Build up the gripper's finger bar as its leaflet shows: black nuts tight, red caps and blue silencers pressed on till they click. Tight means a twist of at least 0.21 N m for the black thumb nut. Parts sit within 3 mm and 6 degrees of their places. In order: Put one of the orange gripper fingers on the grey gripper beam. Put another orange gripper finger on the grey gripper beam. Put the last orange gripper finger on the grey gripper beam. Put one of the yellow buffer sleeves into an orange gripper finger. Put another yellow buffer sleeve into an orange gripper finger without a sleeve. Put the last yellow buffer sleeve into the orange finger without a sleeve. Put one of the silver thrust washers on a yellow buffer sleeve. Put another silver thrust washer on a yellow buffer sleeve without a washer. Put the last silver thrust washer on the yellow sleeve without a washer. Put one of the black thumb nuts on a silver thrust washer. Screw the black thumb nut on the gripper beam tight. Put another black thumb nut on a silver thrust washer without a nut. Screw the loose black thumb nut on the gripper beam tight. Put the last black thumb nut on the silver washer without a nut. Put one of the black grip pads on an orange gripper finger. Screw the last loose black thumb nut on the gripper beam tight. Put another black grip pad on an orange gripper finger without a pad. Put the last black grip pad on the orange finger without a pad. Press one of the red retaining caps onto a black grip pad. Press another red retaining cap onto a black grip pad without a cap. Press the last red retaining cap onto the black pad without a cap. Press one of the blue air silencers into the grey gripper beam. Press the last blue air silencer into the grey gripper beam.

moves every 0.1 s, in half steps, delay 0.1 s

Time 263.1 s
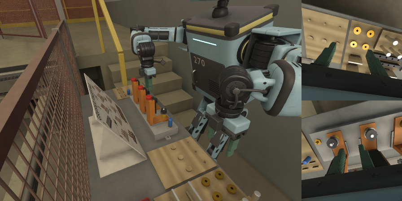C532 R489603458500600500539500408032e478541534 L548596340500600501539501408070e623545322

R447514597e526506601
R444518594e530508594
R437522588e532510584
R432526584e531512570
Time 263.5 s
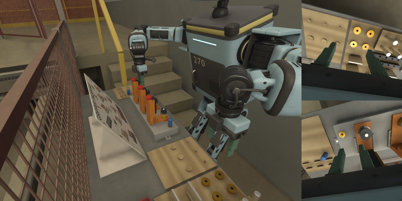C532 R477607479500600500539500408032e484543555 L548596340500600501539501408070e623545322

R425526578e530510557
R424532570e522512541
R426530558500500500500
R437532543
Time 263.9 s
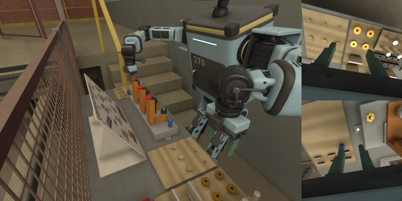C532 R461614494501600500539500408032e489546564 L548597341500600501539501408070e623545322

R456530525
R477534513
R491524505
hold
